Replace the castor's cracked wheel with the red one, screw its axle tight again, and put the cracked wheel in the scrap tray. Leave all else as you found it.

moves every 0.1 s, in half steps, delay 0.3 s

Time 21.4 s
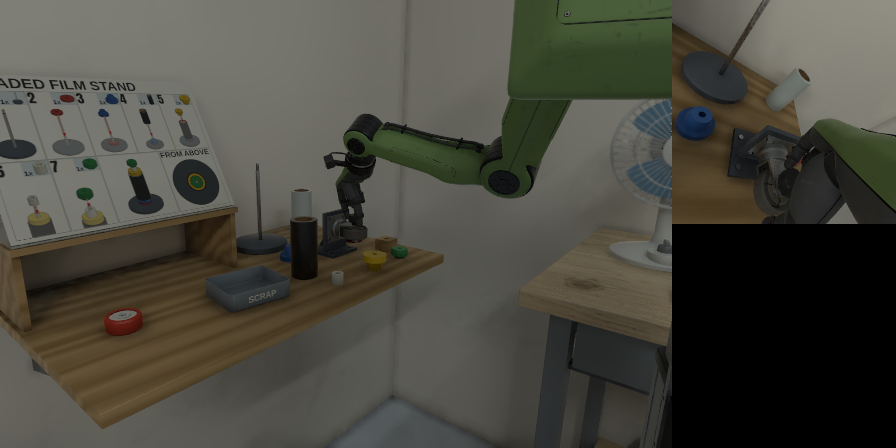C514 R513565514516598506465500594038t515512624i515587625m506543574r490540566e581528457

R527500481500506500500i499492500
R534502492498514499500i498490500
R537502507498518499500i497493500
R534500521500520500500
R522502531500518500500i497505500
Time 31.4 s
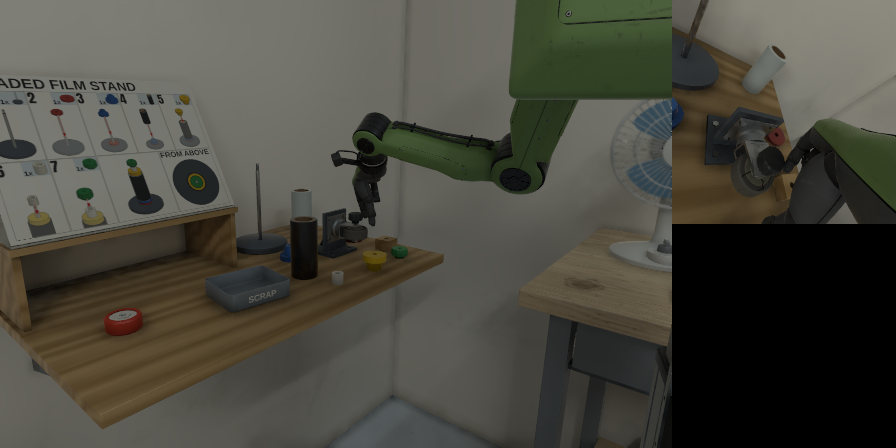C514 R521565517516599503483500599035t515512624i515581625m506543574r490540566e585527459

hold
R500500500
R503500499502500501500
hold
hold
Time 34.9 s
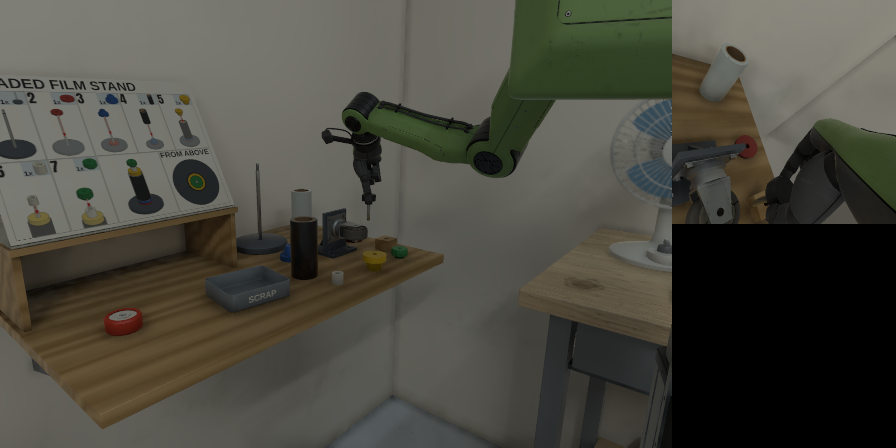C514 R524556528517599498507501600017t515524624i515566625m507545563r490543556e577520466

R529534518502510501500
R516526509502502501500
R506516501
hold
R501502498500498500500
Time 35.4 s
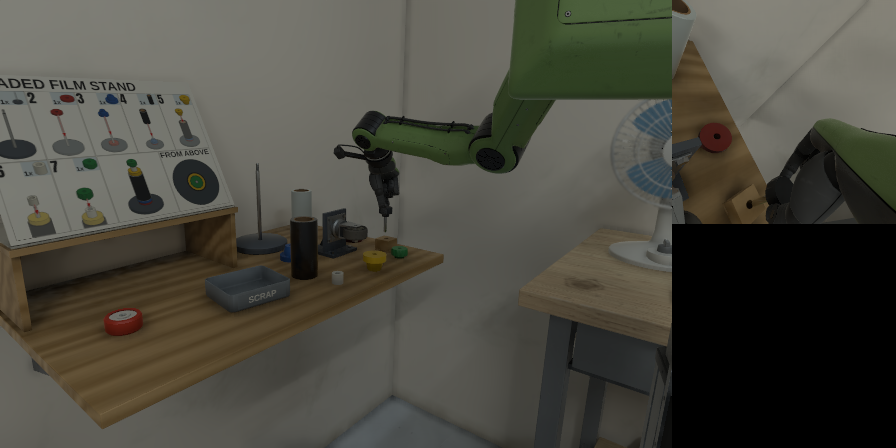C514 R534565536516599495525500597017t515524624i515566625m507545563r490543556e578519468

hold
hold
R498500499500496500500
R498502499503494499500
R498508499503490499500
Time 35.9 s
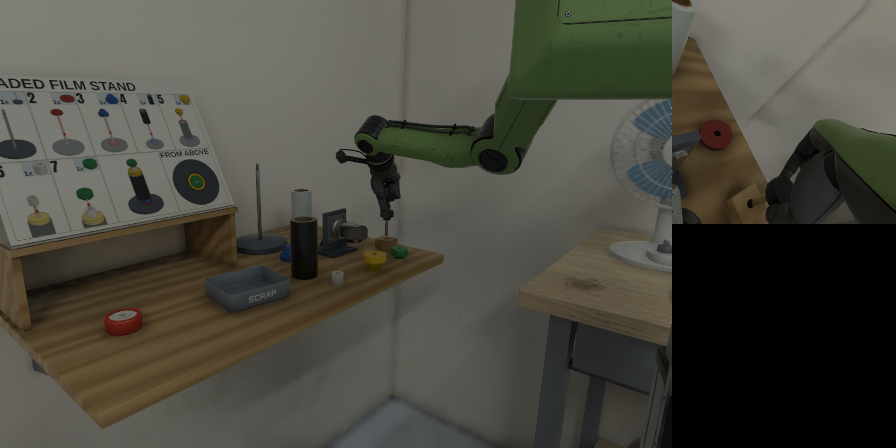C514 R534567536517599496524500597017t515524624i515566625m507545563r490543556e579519467

R498512499503488499500
R499520497502488501500
R498524499502488501500
R498526499500488500500
R501524498500490500500
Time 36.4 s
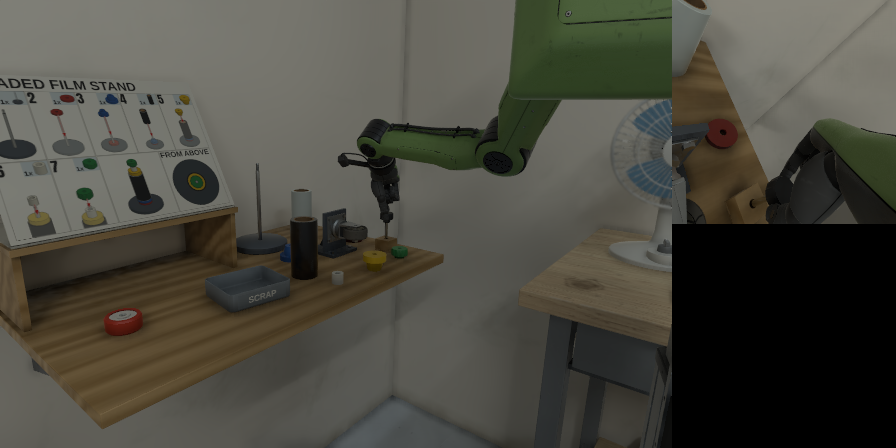C514 R534569536517598499516498599017t515524624i515566625m507545563r490543556e581520467

R501516498500492500500
R498510499
hold
hold
hold
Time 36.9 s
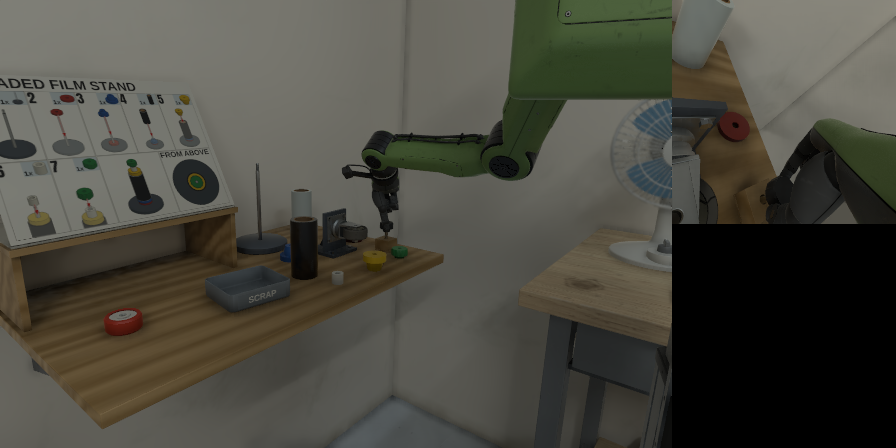C514 R534574536517598501507498600017t515524624i515566625m507545563r490543556e583521465

Rt501511498i502490498
Rt499500500i500499500
Rt500498500i500501500
Rt500497500i499502500
Rt501497500i500503500
R500498500t500493500i500509500m500499503r500499502
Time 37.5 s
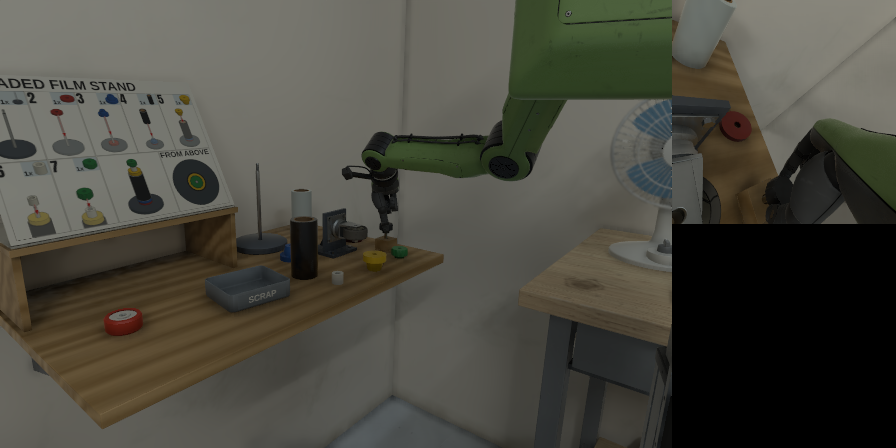C514 R534575536517599501507498600018t515523624i516567625m507545563r490543556e583522465

R500492500500504500500t500486500i500517500m500500506r500499505
R501482503498510499500t500484500i500519500m500499507r500498506
R503464506498518499500m500500506r500498506
R511450513497522496500m500500505r500499505
R527442526497518489500
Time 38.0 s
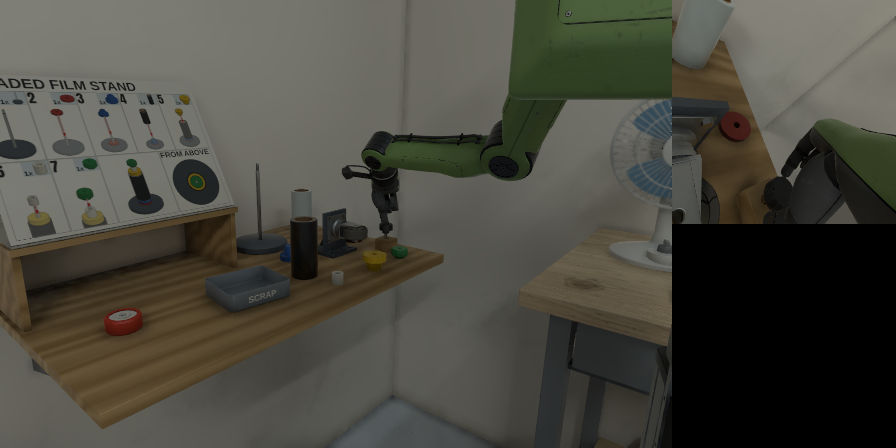C514 R534574536517599500508498600032t515514624i515578626m507544566r490542558e583521465

R541440541495512484500
R552442550495506481500m500500501r500500501
R554446551495502481500
R543460538496498486500
R528474523498498492500
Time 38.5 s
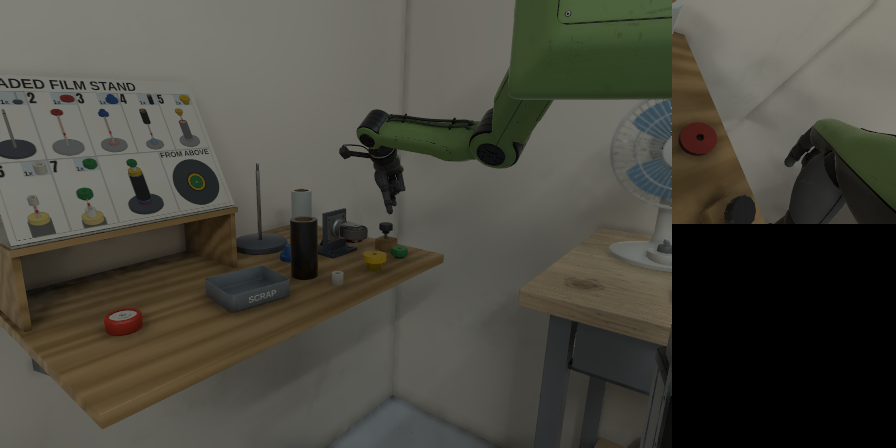C514 R539562542524597495523499597050t515502624i515591626m507544573r490540565e579515471

R515486511498500495500
hold
hold
hold
hold
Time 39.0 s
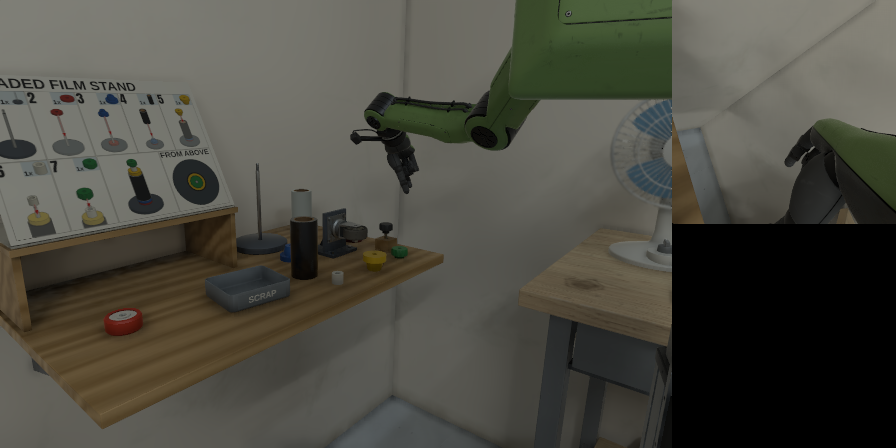C514 R549552550534594492523500597050t515502624i515591626m507544574r490540566e578509476

B500500501
B500500508
B500500523
R497500498 B500500540
R495500497500498500500 B500500554
B500500563
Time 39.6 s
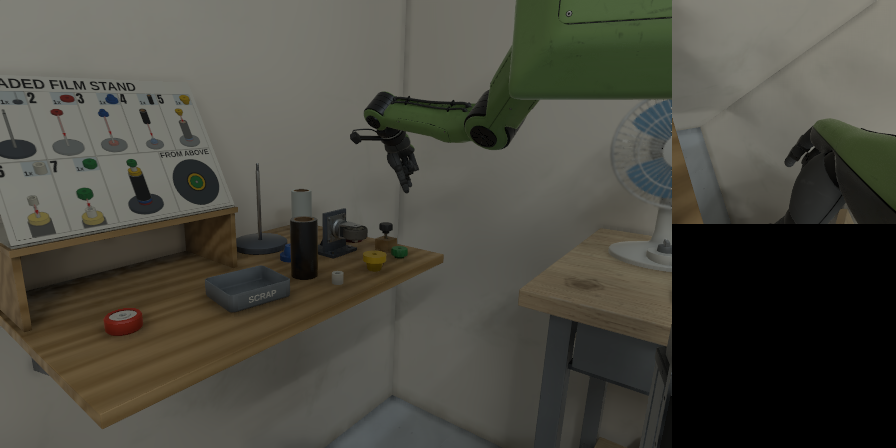C514 R548552550534594492523500597050t515502624i515591626m507544574r490540566e578509476

R497498496 B500500569
R499498497 B500500571
B500500568
B500500561
B500500550
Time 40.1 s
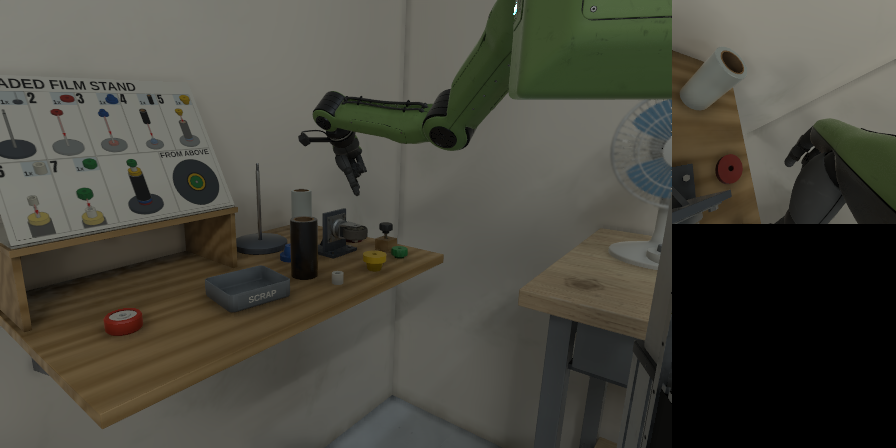C514 R511552540535594499502500600050t515503624i515591626m507544574r490540566e555509474

R502500501 B500500536
R503500502 B500500519
hold
R503500504500502500500
hold
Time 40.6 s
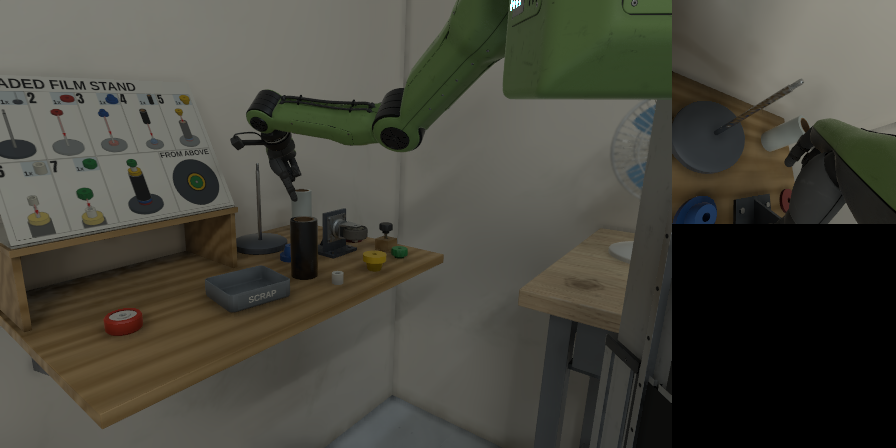C514 R475552522535593506482500598050t515502624i515591626m507544574r490540566e532509466

hold
hold
R503504499506492501500
R510512499514482503500
R516522495523468508500
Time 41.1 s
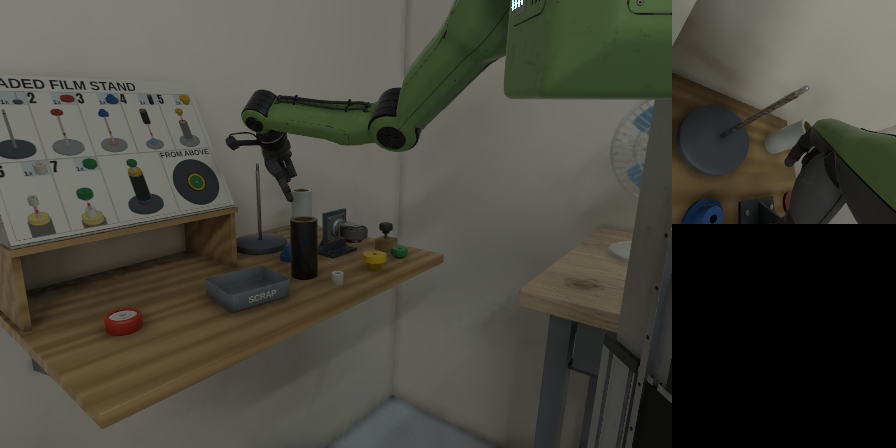C514 R474552522535594506482500598050t515502624i515591626m507544574r490540566e531509466

R519528490527454513500
R519532483525444516500
R514534478517440519500
R511536476508440518500
R508534477497442517500
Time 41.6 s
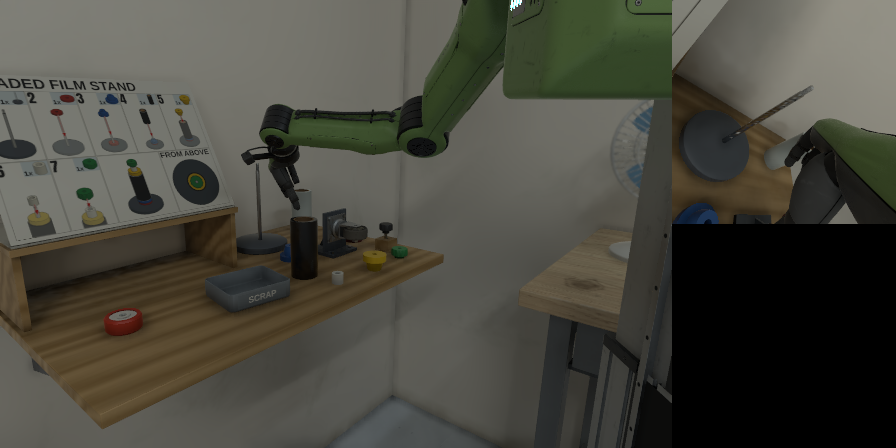C514 R477556522526593528461484591050t515502624i515591626m507544574r490540566e547512469

R510532478489444515500
R514528478482448511500
R520522481476452505500
R523518483474454501500
R529512484471458495500
